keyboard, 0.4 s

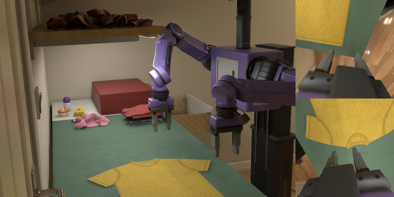R 40 458 1472, 0 100 0, -96 1 -26, 44. L 242 456 1177, -1 100 0, 96 0 27, 61. Base. Camera 1398, -1 22 97, 100 4 0

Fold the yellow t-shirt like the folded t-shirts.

R> d10 f45 w19 z3 L> a44 f39 s26 x1
